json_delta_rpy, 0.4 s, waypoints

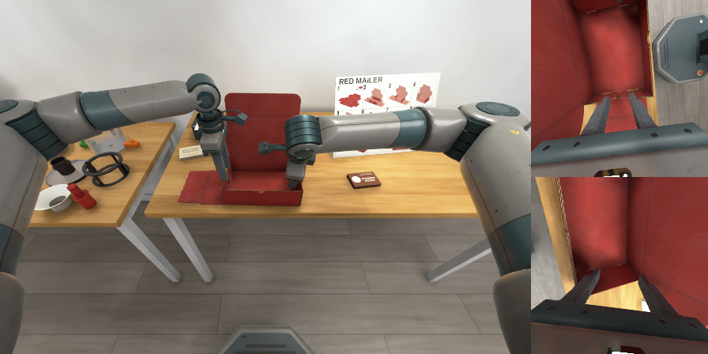R 608 -93 80, 50 -7 -86, 85 -17 50, 90. L 604 133 82, 2 -6 -100, -100 2 -2, 46. Base. Head 0 46. Camera 131 1 544, 69 0 -72, 0 -100 0

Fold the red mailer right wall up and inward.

{"right": {"position": {"x": 1.9, "y": -11.8, "z": -1.5}, "rotation": {"roll": -1.3, "pitch": 0.2, "yaw": 0.1}}, "left": {"position": {"x": -1.1, "y": 3.6, "z": -22.3}, "rotation": {"roll": 1.0, "pitch": 1.3, "yaw": 0.2}, "grip": 0.39}, "base": {"forward": 0.0, "left": -0.1, "turn_left": 0.0}, "head": {"pan": -0.1, "tilt": -0.1}}
